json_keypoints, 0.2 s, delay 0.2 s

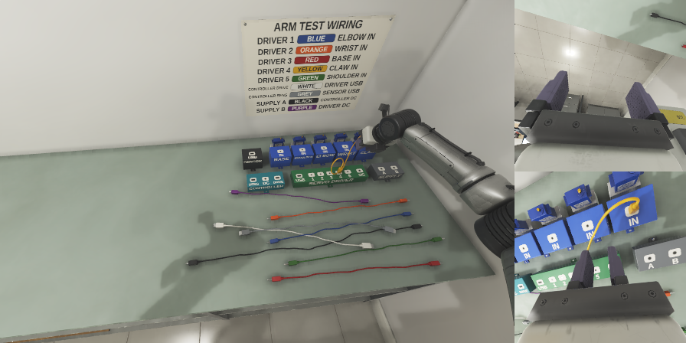R 689 -488 953, 45 -2 -89, -19 -98 -8, 26. L 310 365 1218, 0 0 -100, 0 -100 0, 94. Base. Head -10 52. Camera 234 -13 1472, 61 -11 -79, -17 -98 0
{"right": {"points": [634.7, -485.7, 1059.6, 693.6, -465.9, 954.5, 684.8, -510.6, 951.0]}, "left": {"points": [310.5, 365.3, 1338.0, 310.5, 308.2, 1218.0, 310.4, 422.2, 1217.9]}, "base": [0.0, 0.0, 0.000], "head": [-0.174, 0.906]}

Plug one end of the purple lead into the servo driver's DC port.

{"right": {"points": [640.2, -385.9, 1067.6, 684.4, -356.1, 957.7, 657.3, -391.3, 946.8]}, "left": {"points": [310.6, 365.5, 1337.9, 310.5, 308.5, 1218.0, 310.5, 422.5, 1217.9]}, "base": [0.0, 0.1, 0.000], "head": [-0.173, 0.906]}
